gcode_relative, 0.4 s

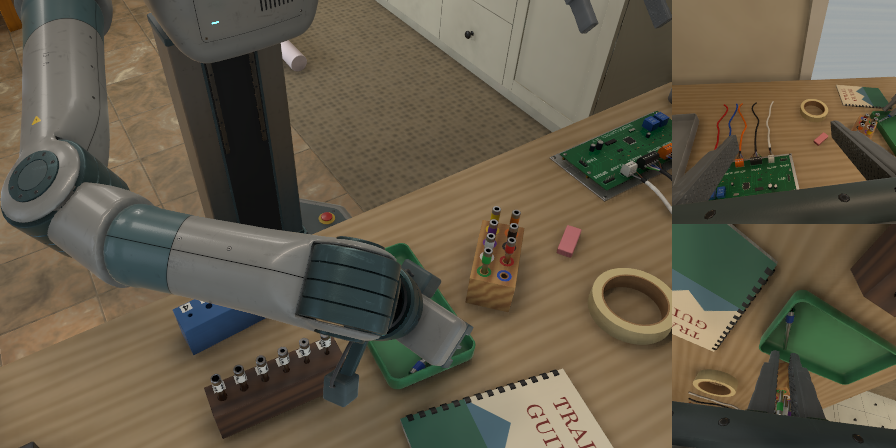R 715 -31 57, -18 55 -82, -95 -32 0, 14. L 525 392 234, 82 -18 -54, -9 -98 19, 128. Camera 1023 -307 650, -62 30 -72, 48 88 -4

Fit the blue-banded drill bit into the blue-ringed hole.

T1 G91 G1 X-0.1 Y0.0 Z-7.9 A0.0 B0.2 C1.0 S18.1
T2 G91 G1 X-0.4 Y0.0 Z0.2
